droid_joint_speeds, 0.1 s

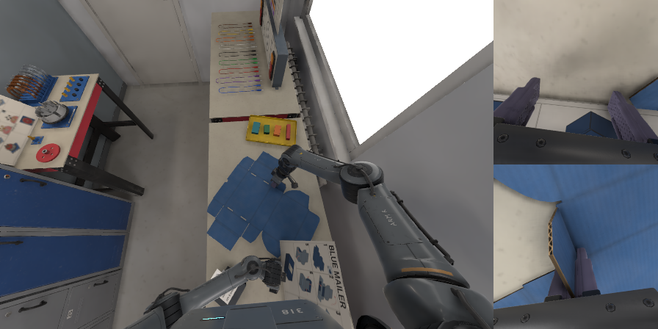R joints 61 19 -114 50 -50 13 83, 463 -180 18, -19 20 -96, -66 70 27, 7. L joints -6 5 -69 86 -38 -68 -1, 30 -130 28, -24 -22 -95, 93 -31 -17, 94. Torso joints 666. Base. Head -4 67. Camera 218 -4 924, 39 -3 -92, -7 -100 0

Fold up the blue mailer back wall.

[0.00, 0.01, 0.00, 0.01, 0.00, -0.01, 0.00, 1.00, -0.02, 0.00, 0.01, 0.02, -0.02, -0.02, 0.01, 0.00, 0.001, 0.000, 0.000, 0.00, 0.00, 0.00]
